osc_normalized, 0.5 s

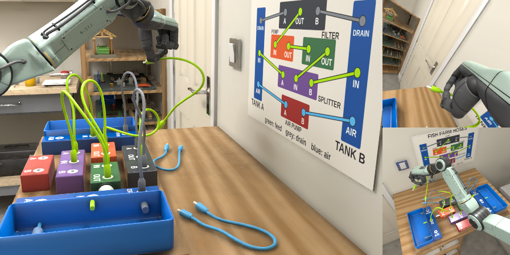R 808 318 262, 16 31 -94, 69 65 33, 0, tips 22 47 130, 25 63 132, 8 54 75, -14 52 67. Base. Camera 631 -834 371, 22 94 -25, 97 -23 0

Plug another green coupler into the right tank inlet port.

[0.000, 0.000, 0.000, 0.000, 0.000, 0.000, 0.99, 0.000, 0.000, 0.000, 0.000, 0.000, 0.000, 0.000, 0.000, 0.000, 0.000, 0.000, 0.000, 0.000, 0.000, 0.000]
